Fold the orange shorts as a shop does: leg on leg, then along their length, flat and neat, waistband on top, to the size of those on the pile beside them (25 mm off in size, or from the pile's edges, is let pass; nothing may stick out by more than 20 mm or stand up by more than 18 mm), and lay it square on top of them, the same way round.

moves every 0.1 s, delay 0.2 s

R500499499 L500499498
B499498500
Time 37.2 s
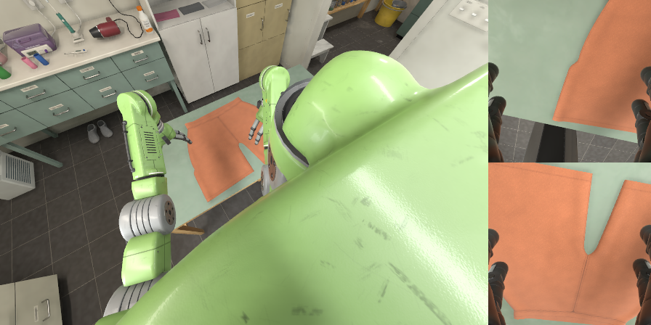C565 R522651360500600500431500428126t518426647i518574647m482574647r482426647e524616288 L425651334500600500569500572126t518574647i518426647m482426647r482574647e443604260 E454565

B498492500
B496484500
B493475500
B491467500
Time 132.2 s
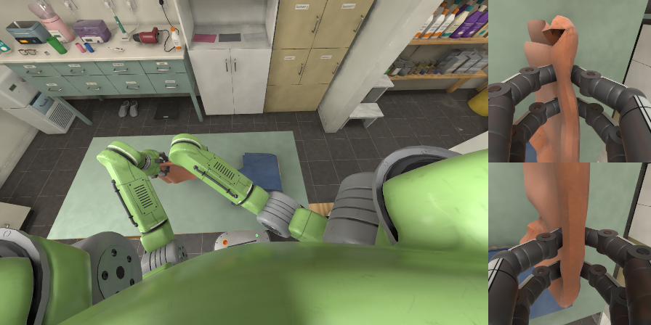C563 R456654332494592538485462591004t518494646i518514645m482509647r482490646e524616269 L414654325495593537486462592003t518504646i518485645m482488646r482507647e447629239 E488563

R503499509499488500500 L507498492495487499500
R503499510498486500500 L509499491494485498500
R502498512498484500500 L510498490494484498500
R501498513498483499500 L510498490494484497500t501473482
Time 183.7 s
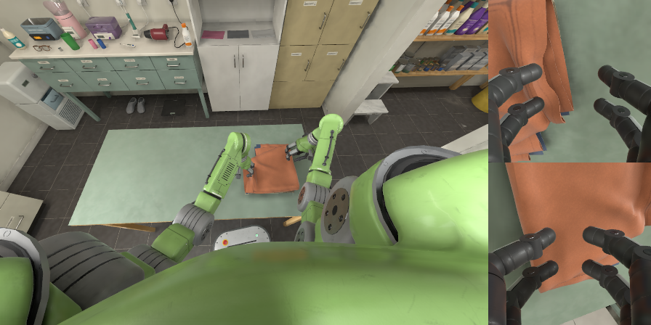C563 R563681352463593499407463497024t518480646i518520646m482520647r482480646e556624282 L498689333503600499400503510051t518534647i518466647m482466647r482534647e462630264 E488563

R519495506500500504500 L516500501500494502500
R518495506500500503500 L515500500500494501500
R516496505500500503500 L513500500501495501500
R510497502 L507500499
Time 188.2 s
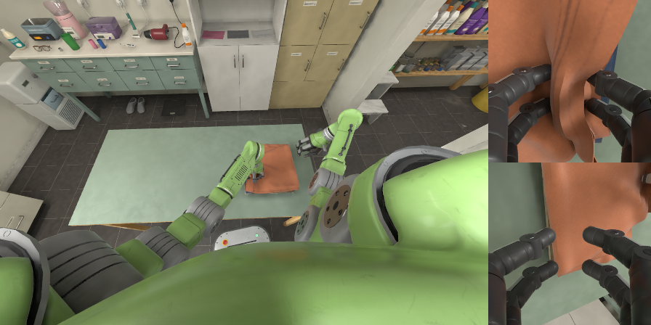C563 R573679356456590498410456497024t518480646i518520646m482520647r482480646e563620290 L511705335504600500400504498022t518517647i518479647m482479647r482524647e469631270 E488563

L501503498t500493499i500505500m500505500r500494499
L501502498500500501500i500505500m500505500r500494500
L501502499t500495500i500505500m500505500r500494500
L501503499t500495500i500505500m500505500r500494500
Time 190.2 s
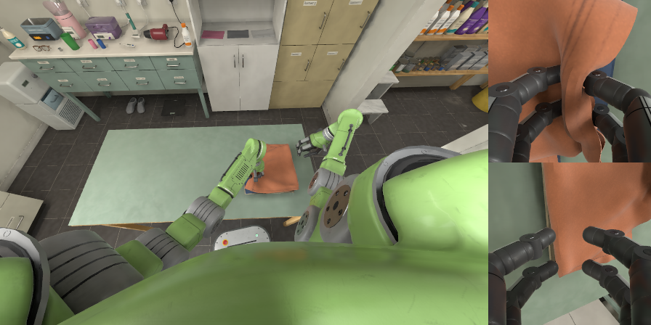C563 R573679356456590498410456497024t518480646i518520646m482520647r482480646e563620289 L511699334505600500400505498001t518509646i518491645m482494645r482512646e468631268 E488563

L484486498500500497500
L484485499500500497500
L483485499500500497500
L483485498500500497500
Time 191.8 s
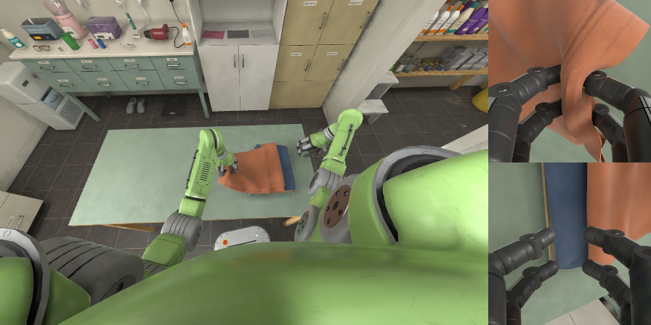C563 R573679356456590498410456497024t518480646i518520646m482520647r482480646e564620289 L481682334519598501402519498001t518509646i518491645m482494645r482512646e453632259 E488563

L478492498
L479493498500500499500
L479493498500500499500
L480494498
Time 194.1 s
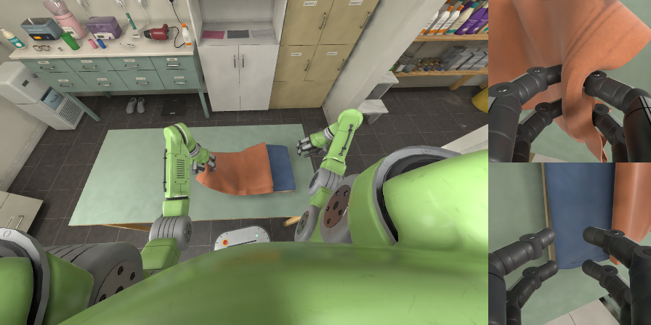C563 R573679356456590498410456497024t518480646i518520646m482520647r482480646e564620289 L457675333524597500403524498002t518509646i518491645m482494645r482512646e446629257 E488563

Re500503500 L483498498e496494501
L482498498
L482498498
L481497499
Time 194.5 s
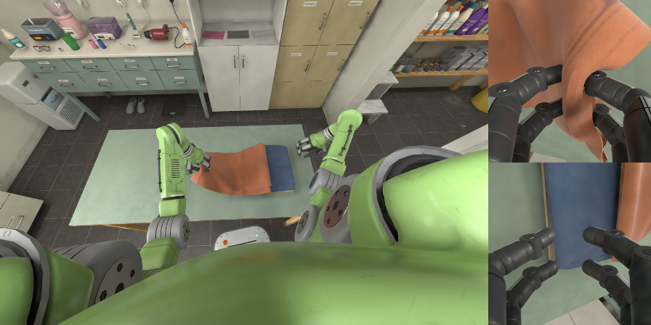C563 R574680356456590498410456497024t518480646i518520646m482520647r482480646e564622289 L451675333525597500403525498002t518509646i518491645m482494645r482512646e445628257 E488563

L480497499
L480497498
L479498498
L478498498
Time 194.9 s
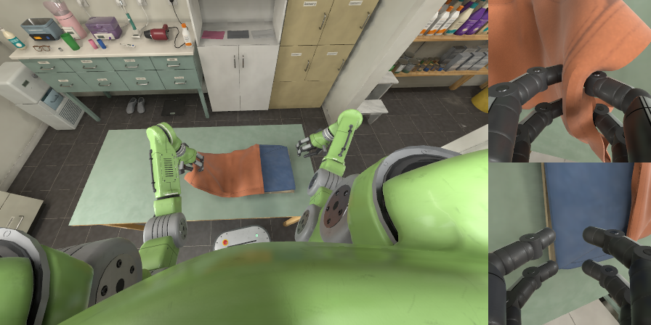C563 R574679356456590498410456497024t518480646i518520646m482520647r482480646e564622289 L444674333524597500403524498002t518509646i518491645m482494645r482512646e444627258 E488563

L478497498
L477497498
L477497498
L477499498500500501500
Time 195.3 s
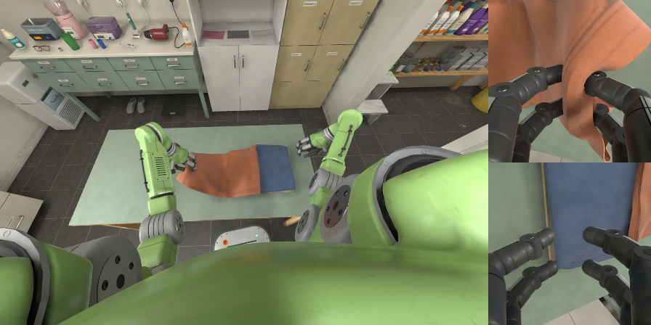C563 R574679356456590498410456497024t518480646i518520646m482520647r482480646e564622289 L435674333525597500403525498002t518509646i518491645m482494645r482512646e441626259 E488563

L478502499
L480507498
L481511498500500501500
L482514498
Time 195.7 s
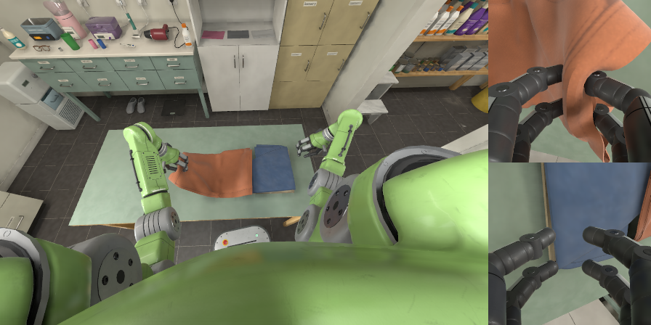C563 R574679356456590498410456497024t518480646i518520646m482520647r482480646e564622289 L425674332524597500403524498002t518509646i518491645m482494645r482512646e438625261 E488563

L482515498500500502500
L482515498
L482514498
L482515499501500502500
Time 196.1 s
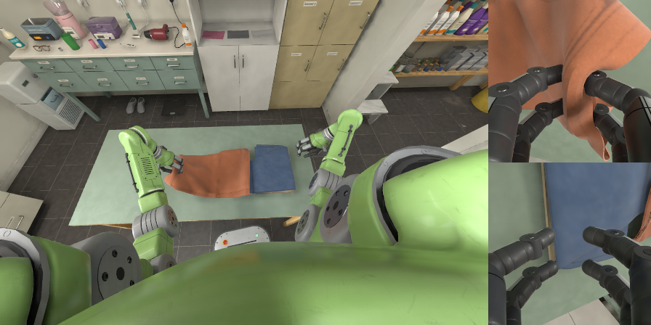C563 R574679356456590498410456497024t518480646i518520646m482520647r482480646e564622289 L419679332523597500403523498002t518509646i518491645m482494645r482512646e436626262 E488563

L482514499
L483514498
L483514498500499501500
L483514498500499502500
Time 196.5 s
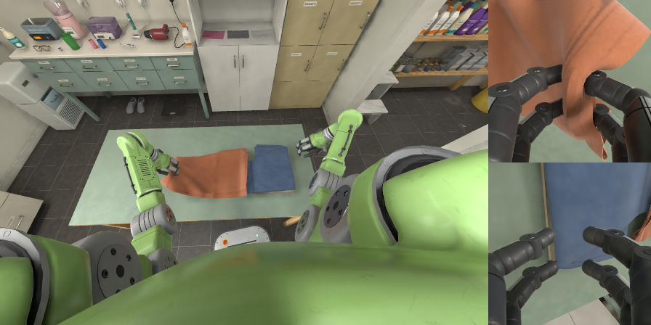C563 R574679356456590498410456497024t518480646i518520646m482520647r482480646e564622289 L410686332521598500402521498002t518509646i518491645m482494645r482512646e433628264 E488563

L484514498500500502500
L486514498500500503500
L487514499501500503500
L487514499501500503500
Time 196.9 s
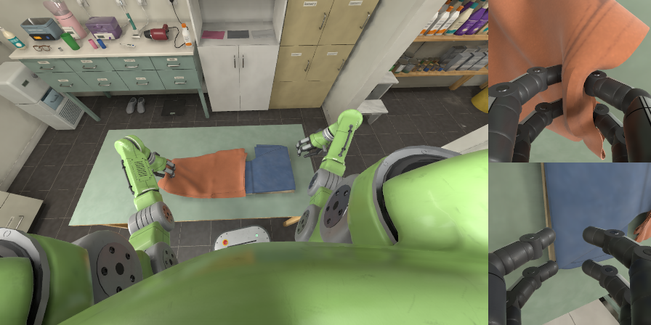C563 R574679356456590498410456497024t518480646i518520646m482520647r482480646e564622289 L405692332519598500402519498002t518509646i518491645m482494645r482512646e431628265 E488563

L487514499500500503500
L488513499500500503500
L489513498500500503500
L489512498501500503500
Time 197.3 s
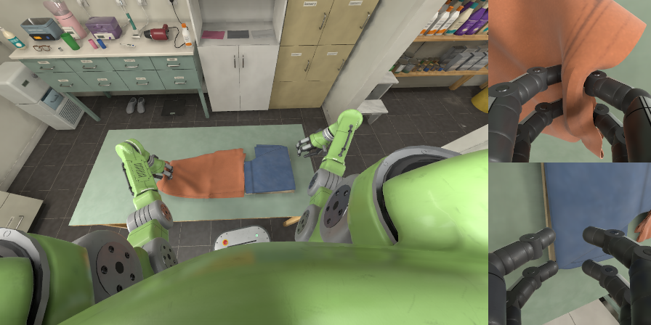C563 R574679356456590498410456497024t518480646i518520646m482520647r482480646e564622289 L398699332515599500401515498002t518509646i518491645m482494645r482512646e429629266 E488563

L489511498501500503500
L490511498
L491510499500500502500
L491509499500500502500
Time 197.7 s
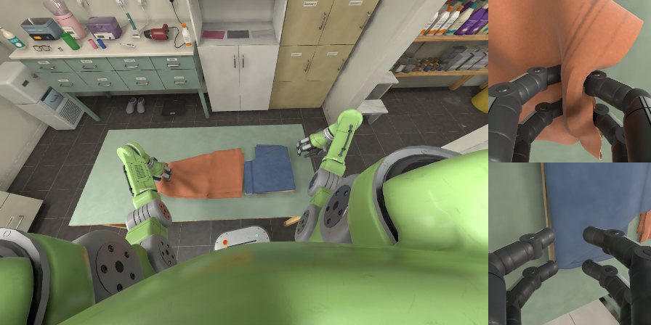C563 R574679356456590498410456497024t518480646i518520646m482520647r482480646e564622289 L394704331511599500401511498002t518509646i518491645m482494645r482512646e428630267 E488563

L494505499
hold
hold
hold
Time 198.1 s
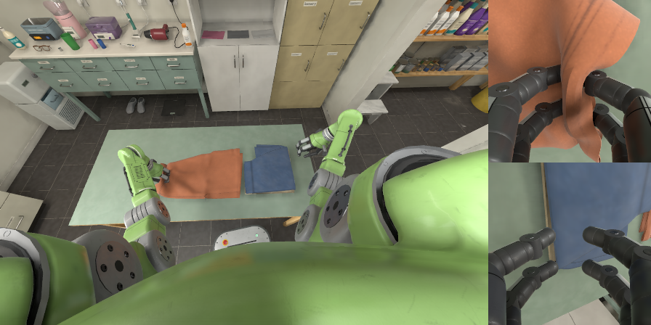C563 R574679356456590498410456497024t518480646i518520646m482520647r482480646e564622289 L391708331510599500401510498002t518509646i518491645m482494645r482512646e427630268 E488563

hold
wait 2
L499502499500500502500
L498504499500500503500
L497506498500500503500
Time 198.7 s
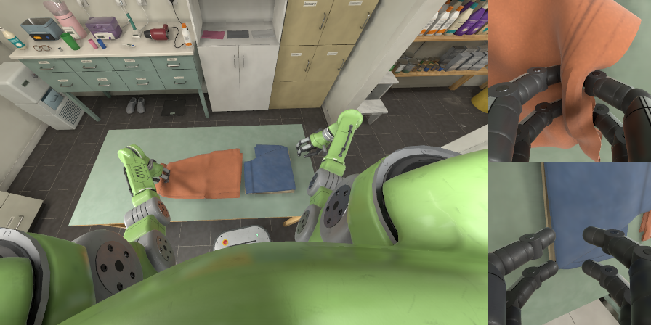C563 R574679356456590498410456497024t518480646i518520646m482520647r482480646e564622289 L391708331509600500400509498001t518509646i518491645m482494645r482512646e427630268 E488563

L496507498500500504500
L496508498500499504500
L497507498501499504500
L497506498501500504500
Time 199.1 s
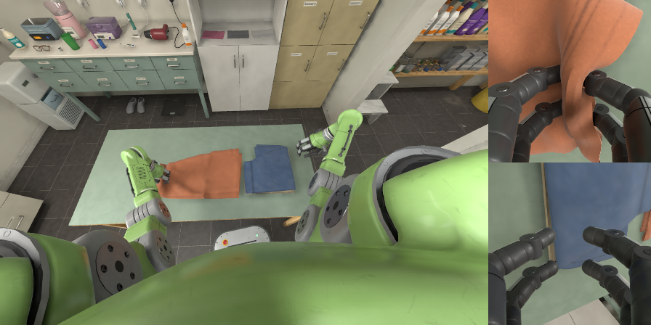C563 R574679356456590498410456497024t518480646i518520646m482520647r482480646e564622289 L390711331504600500400504498001t518509646i518491645m482494645r482512646e427630268 E488563

L497506498500500503500
L498503499500500502500
L499501499
hold
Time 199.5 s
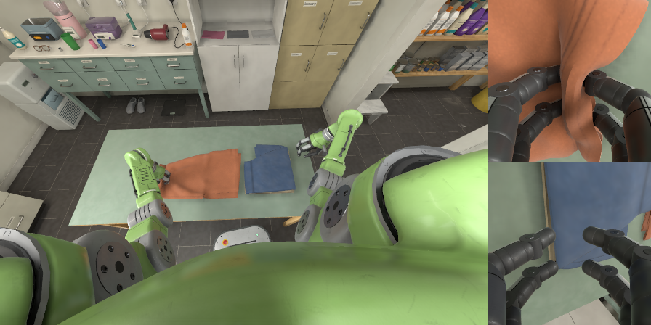C563 R574679356456590498410456497024t518480646i518520646m482520647r482480646e564622289 L388713331500600500400500497001t518509646i518491645m482494645r482512646e428632267 E488563

hold
L498500499t500472483i500536476m500534476r500463476
L497500499t500484490i500524486m500521486r500475486
L497500499t500508499i500496499m500493499r500502498
L497500499t500525500i500475501m500473502r500522501
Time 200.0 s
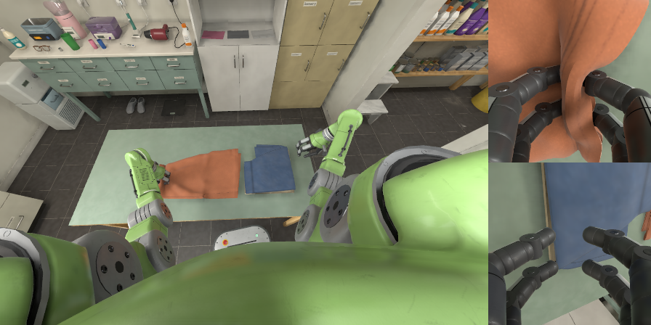C563 R574679356456590498410456497024t518480646i518520646m482520647r482480646e564622289 L388713331499600500400499498002t518509646i518491645m482494645r482512646e428631268 E488563

L496500499500500499500t500527501i500470502m500469502r500527501
L496500498t500522500i500472501m500472501r500525501
L498500498t500508500i500481500m500481500r500511500
L498500499t500501500i500487499m500488499r500502500
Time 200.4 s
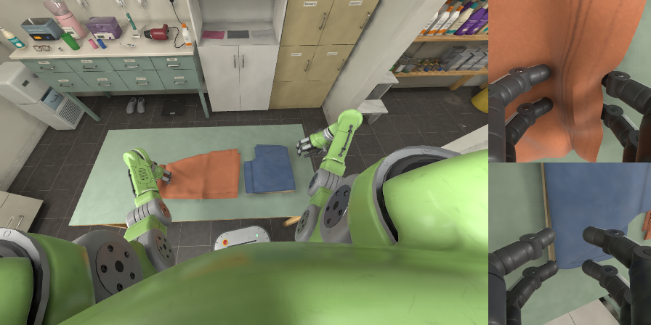C563 R574679356456590498410456497024t518480646i518520646m482520647r482480646e564622289 L386713331500600500400500498052t518536647i518467646m482468646r482534646e427631268 E488563

L498500499t500498500i500492500m500492500
L498500499m500496500
L498500499i500499501m500499501
L497500499i500502501m500501501
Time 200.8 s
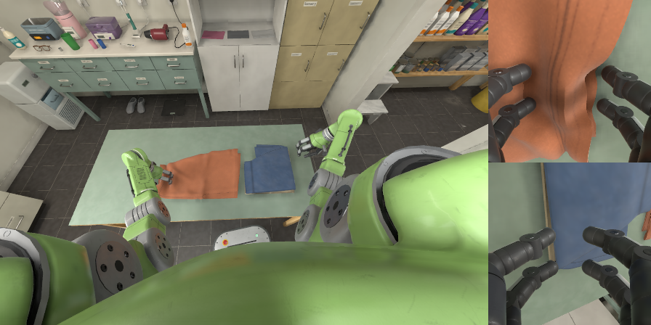C563 R574679356456590498410456497024t518480646i518520646m482520647r482480646e564622289 L385714331500600500400500498064t518536646i518456646m482457646r482536646e426631268 E488563

L497500499500500499500i500504501m500503501
L496500499i500506500m500504500
L496500499i500506500m500505500
L496500499i500506500m500505500
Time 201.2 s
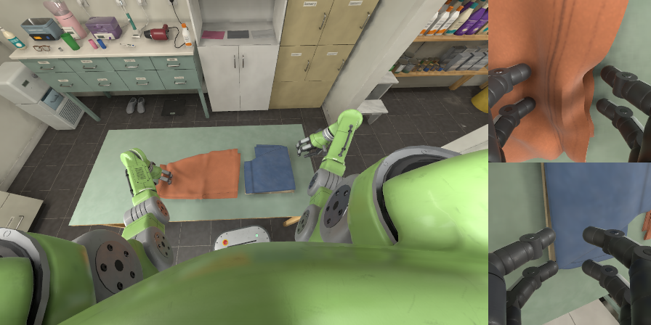C563 R574679356456590498410456497024t518480646i518520646m482520647r482480646e564622289 L385714331502600500400502498063t518536646i518457647m482458647r482536646e426630269 E488563

L497500499i500506500m500505500
L497500499m500505500
L497500499500500500500i500505500
L497500499m500504500
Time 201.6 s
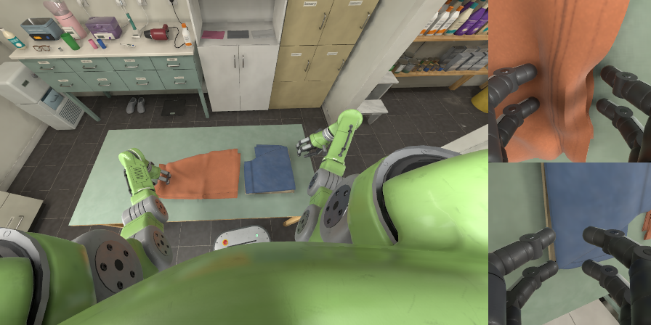C563 R574679356456590498410456497024t518480646i518520646m482520647r482480646e564622289 L383714331502600500400502498057t518536646i518463647m482462646r482536646e424630270 E488563

L497500499
L497500499500500500500
L496500499
L496500499
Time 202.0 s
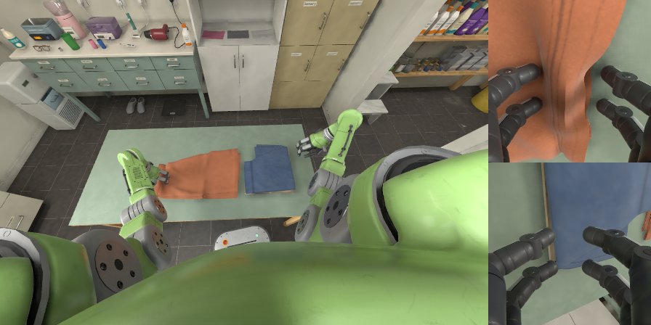C563 R574679356456590498410456497024t518480646i518520646m482520647r482480646e564622289 L382714331502600500400502498055t518536646i518465647m482465646r482536646e424629270 E488563

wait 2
L500500499500500500500i500501500
Lm500501501
L500499499m500500501
L499494499
L499488498
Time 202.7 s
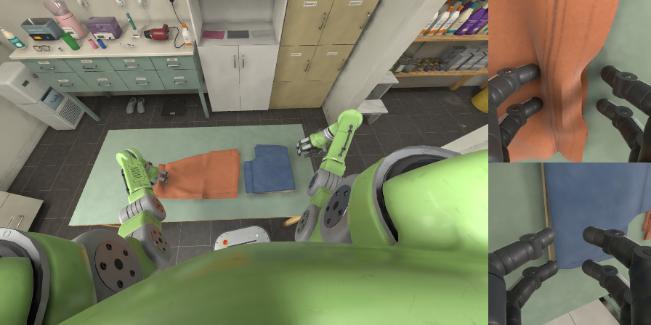C563 R574679356456590498410456497024t518480646i518520646m482520647r482480646e564622289 L381714331502600500400502498055t518536646i518465647m482465647r482536646e423629271 E488563

L498484499i500499500
L499481499m500499499
L501480498
L503479497
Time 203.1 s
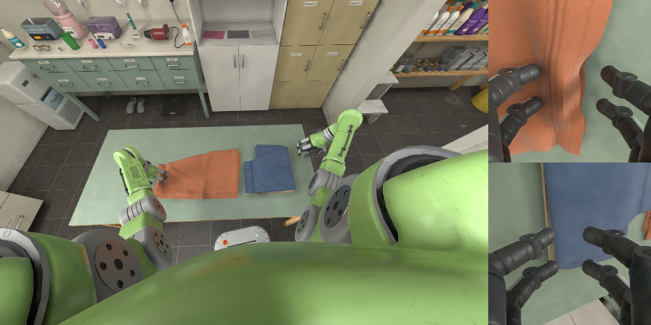C563 R574679356456590498410456497024t518480646i518520646m482520647r482480646e564622289 L381709330502600500400502498055t518536646i518465647m482465647r482536646e424629269 E488563

L504479497500500501500
L504479497
L504480497500500501500
L504481497
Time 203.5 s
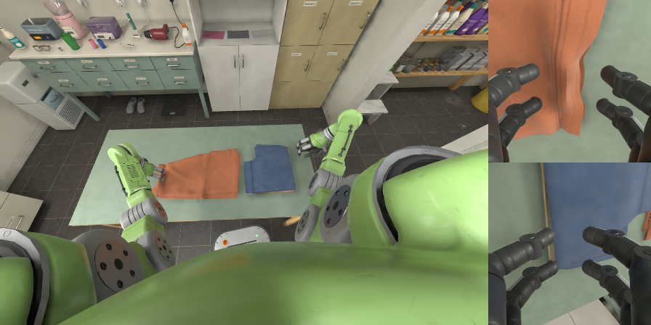C563 R574679356456590498410456497024t518480646i518520646m482520647r482480646e564622289 L382701330501600500400501497055t518536646i518464647m482464646r482536646e426629267 E488563

L504483497499500501500
L503485497
L502492498
hold
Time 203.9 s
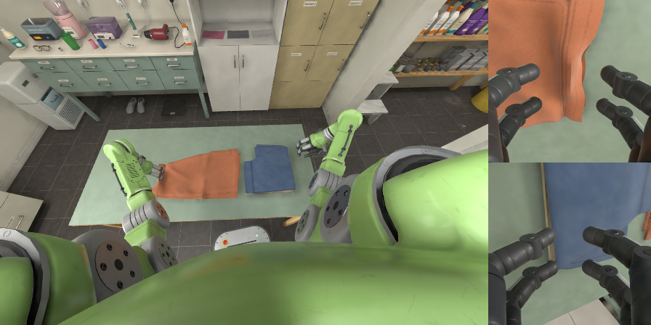C563 R574679356456590498410456497024t518480646i518520646m482520647r482480646e564622289 L383694329500600500400500497055t518536646i518464647m482464646r482536646e427628265 E488563

hold
hold
hold
hold
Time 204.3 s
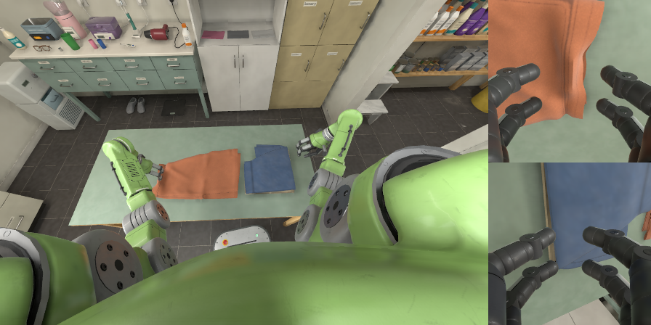C563 R574679356456590498410456497024t518480646i518520646m482520647r482480646e564622289 L384692329500600500400500497055t518536646i518464647m482464646r482536646e428628265 E488563

L500499498
hold
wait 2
B503503500
B513508501
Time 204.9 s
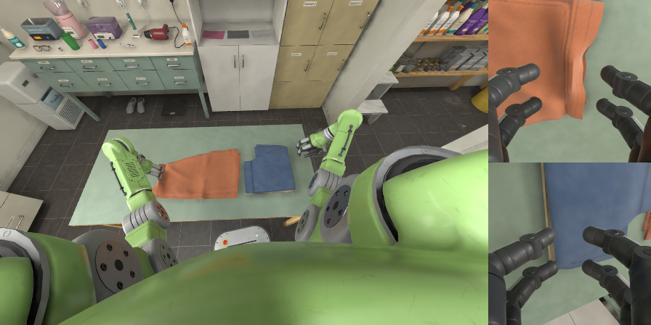C563 R574679356456590498410456497024t518480646i518520646m482520647r482480646e564622289 L384692329500600499400500497055t518536646i518464647m482464646r482536646e428628265 E488563

B526516502
B536522503
L495505504 B539525503
B537523502
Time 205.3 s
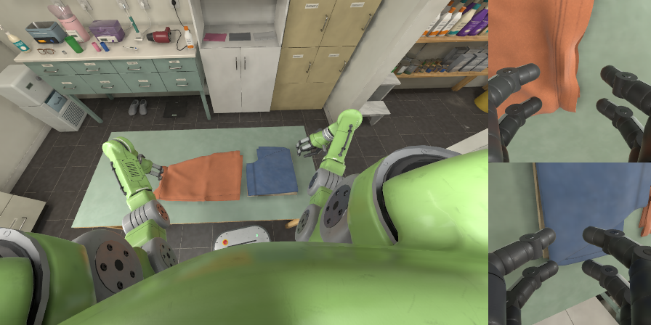C563 R572679357456590499410456497024t518480646i518520646m482520647r482480646e562622292 L382691330499600500400499497055t518536646i518464647m482464646r482536646e425628268 E488563

B527516502
B513508501
hold
hold
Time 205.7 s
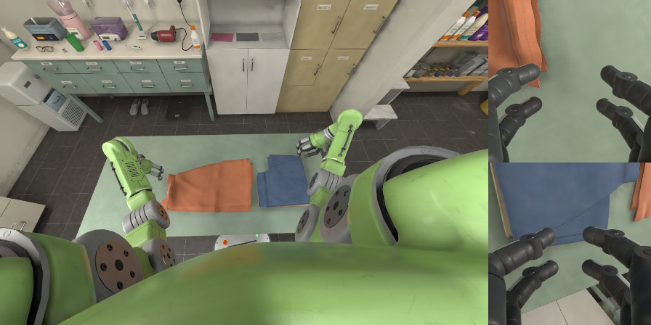C564 R575679354457590498410457498024t518480646i518520646m482520647r482480646e568621285 L386693326501600499400500498055t518536646i518464647m482464646r482536646e432628261 E488563

hold
hold
hold
hold
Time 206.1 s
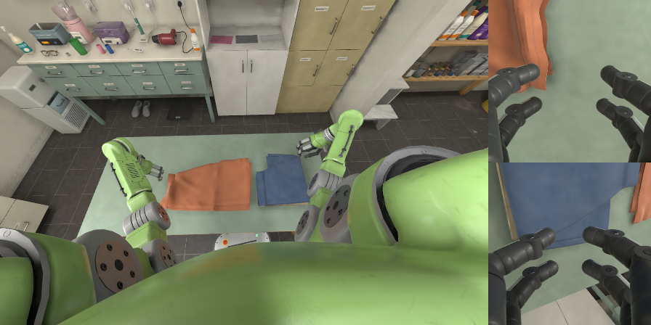C563 R573679357456590499410456497024t518480646i518520646m482520647r482480646e562622291 L383691329499600500400499497055t518536646i518464647m482464646r482536646e426628267 E488563

hold
hold
hold
hold
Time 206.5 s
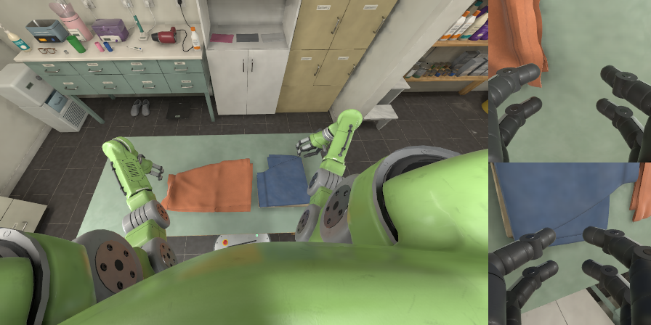C563 R574679356457590498410456498024t518480646i518520646m482520647r482480646e565621288 L384692328500600499400500497055t518536646i518464647m482464646r482536646e429628264 E488563

R493501497500500499500 L504500499500501500500t500505500i500494500m500495500r500505500
R484503496500500497500 L507502500500502500500t500511500i500489500m500489500r500511500
R479505494500500496500 L510503499500503500500t500516500i500484500m500484500r500516500
R478504492500500496500 L511502497500504500500t500518500i500482500m500482500r500518500
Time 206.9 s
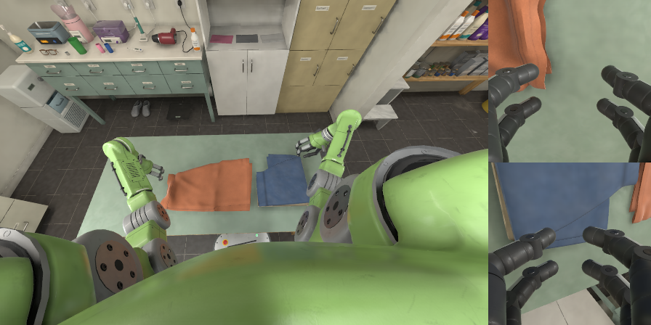C563 R572680356457590498410457497024t518480646i518520646m482520647r482480646e563622289 L384692329500600499400500498060t518538646i518462647m482462646r482538646e428628266 E488563

R478504490500500496500 L512501496500504500500t500516500i500481500m500482500r500518500
R477504490500500496500 L513500496500504500500t500514500i500485500m500485500r500515500
R477505490500500495500 L514501496500504500500t500509500
R476505491500500495500 L514502497500504500500
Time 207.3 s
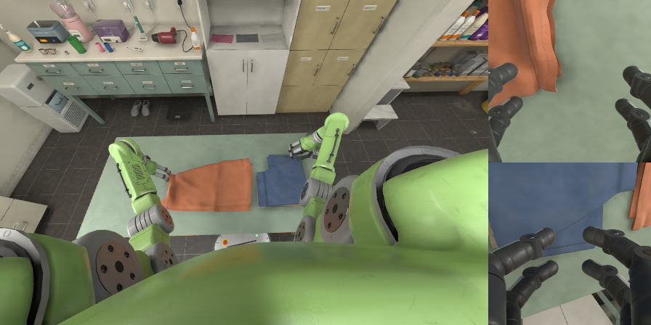C563 R563682352463593498407463498024t518480646i518520646m482520647r482480646e558625283 L390693328499600499400499503102t518559647i518441647m482441647r482559647e431629263 E488563

R474506491500500495500 L515502497500504499500
R472506491501500495500 L515502497500504499500
R471506490500500495500 L516502497500504500500
R471506489500500495500 L516502497500505500500
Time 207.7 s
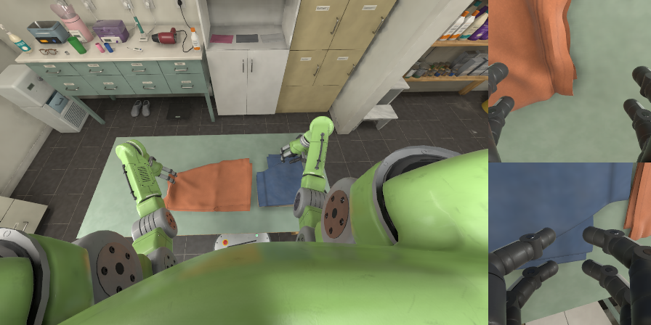C563 R552685349471596499404471498024t518480646i518520646m482520647r482480646e550628275 L396694326500600499400500510115t518566646i518435647m482435647r482565647e435631260 E488563

R471506489500501495500 L517502496500505500500
R471507488500500495500 L517502496501505500500
R470506489500500494500 L517503496500505500500
R470507489501500494500 L517502497500505499500
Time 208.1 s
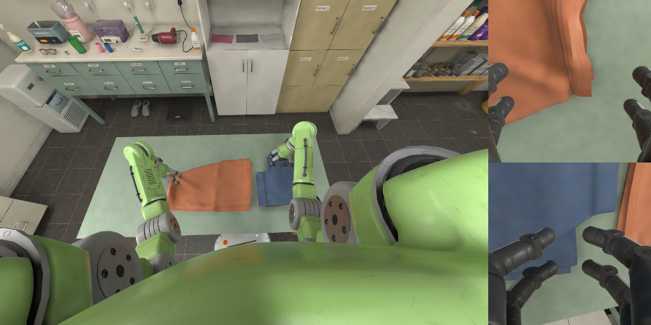C563 R541687345478598499402478498024t518480646i518520646m482520647r482480646e547629270 L402694326499600499401499516115t518566646i518435647m482435647r482566647e437632258 E488563

R469507489501500494500 L517502497500505499500
R469507488500500495500 L517502496500505500500
R469507489500500496500 L518503496500505500500
R469509491500500497500 L518502496500505500500
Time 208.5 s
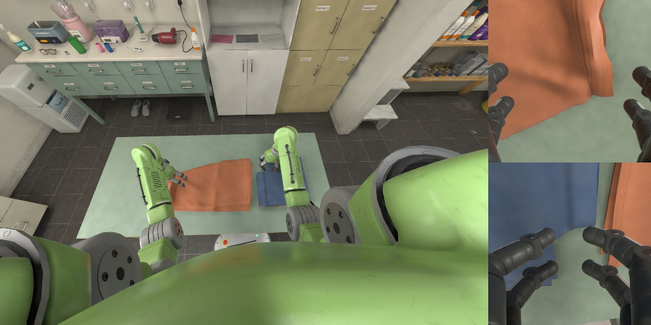C563 R527691340488599499401488498024t518480646i518520646m482520647r482480646e544630264 L410696324499600499403499524115t518566646i518435647m482435647r482566647e441633254 E488563

R469510492500500497500 L518503496500505500500
R469509492500500498500 L517503497500505500500
R470509492500500498500 L516505497500505499500
R470509493 L514507497500506499500
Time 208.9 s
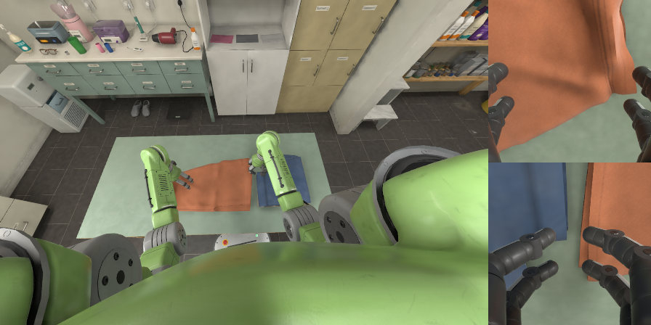C563 R516694338493600499400493498024t518480646i518520646m482520647r482480646e543631264 L416697323499600500405499530115t518566646i518435647m482435647r482566647e443633251 E488563

R471509493500500499500 L512509497500506500500
R471509493500500499500 L511511498501506500500
R473509493500500498500 L511511498501506500500
R473508493500500498500 L510511498500505500500
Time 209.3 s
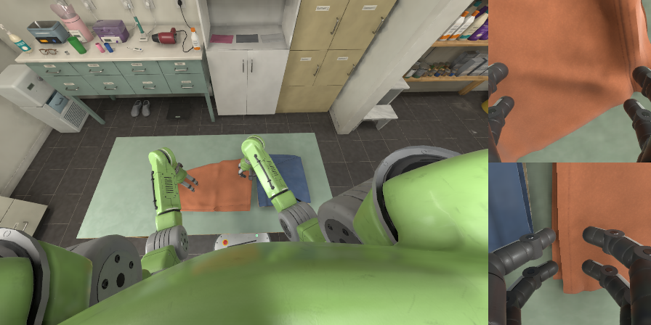C563 R504698335495600499400495498024t518480646i518520646m482520647r482480646e541631266 L422700323499600499407499538115t518566646i518435647m482435647r482566647e444634249 E488563

R474508494 L509510498500505500500
R475508494501500499500 L509510498500505499500
R478509494 L508510498500505499500
R482510495500500499500 L507509498500504500500
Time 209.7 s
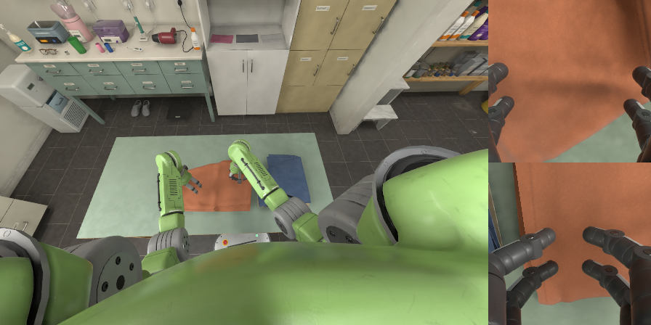C563 R493702333498600499400498498024t518480646i518520646m482520647r482480646e537631269 L426705322499600499411500545115t518566646i518435647m482435647r482566647e445635248 E488563

R490515497 L505510498
R497519499 L502511499
R501520499 L500510500
R501517499 L500509500501500500500
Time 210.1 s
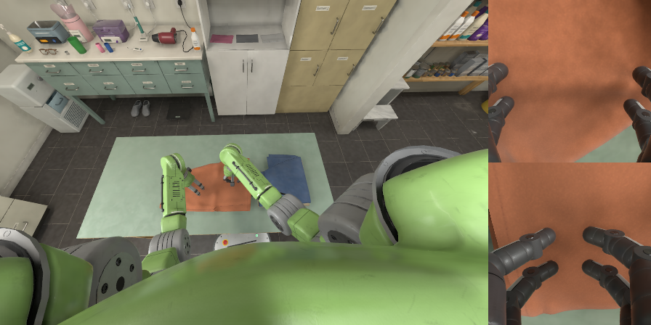C563 R486709331500600499400500498024t518480646i518520646m482520647r482480646e533632272 L428710322500600499413500549115t518566646i518435647m482435647r482566647e446637248 E488563

R501511499 L501506499
hold
hold
L500499499
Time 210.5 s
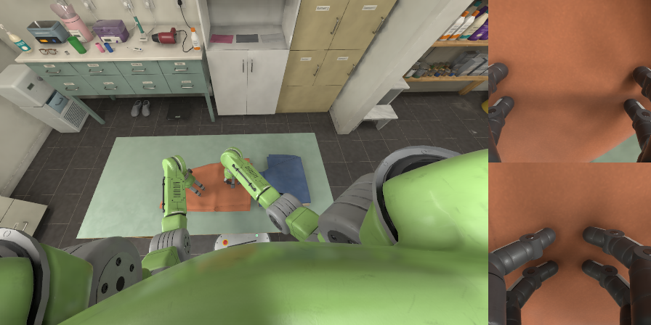C563 R486713331500600499400500498024t518480646i518520646m482520646r482480646e533633272 L428713322500600500413500549115t518566646i518435647m482435647r482566647e446637248 E488563

R501501499
hold
L501499500
L501499501
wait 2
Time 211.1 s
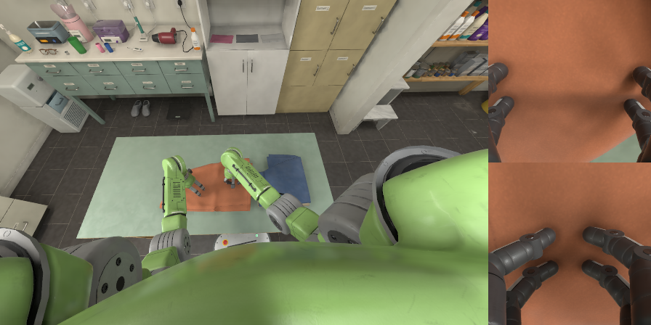C563 R486713331500600499400500498024t518480646i518520646m482520646r482480646e533633272 L428713322500600500413500549115t518566646i518435647m482435647r482566647e446637248 E488563

Rm500501501
Rt501500501r500499501
Ri500500501 L497499499
L491499499
Rm500501500 L487499499
L485500499
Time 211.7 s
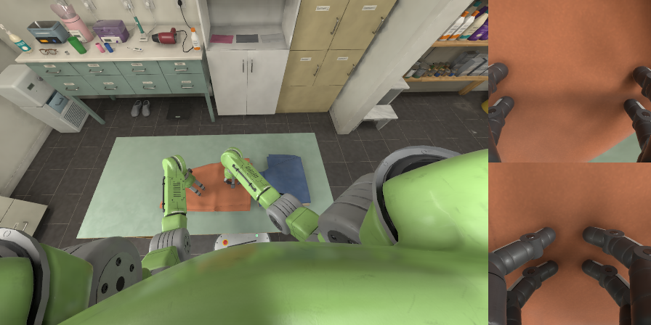C563 R486713331500600499400500498024t519480647i518520647m482520647r482480647e533633272 L428713322500600500413500549115t518566646i518435647m482435647r482566647e446637248 E488563

L485500499
Rt499500499i500501500 L485499499
L485499499
L485499499
